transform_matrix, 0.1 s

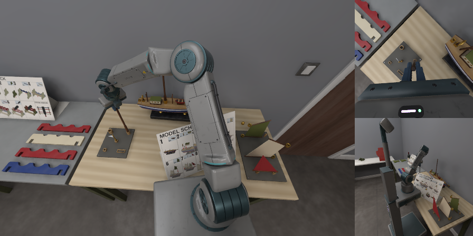R 543 397 264, 27 22 -94, 63 -78 0, 10. Base. Head -7 51. Camera -1 141 801, 62 -8 -78, -13 -99 0
matrix: 0.729 0.630 0.269 0.543 0.592 -0.777 0.216 0.397 0.345 0.002 -0.939 0.264; gripper: 0.010
base: 0.000 0.000 0.000
head: -0.129 0.889

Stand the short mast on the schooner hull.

matrix: 0.728 0.631 0.269 0.543 0.593 -0.776 0.216 0.398 0.344 0.002 -0.939 0.284; gripper: 0.000
head: -0.129 0.887
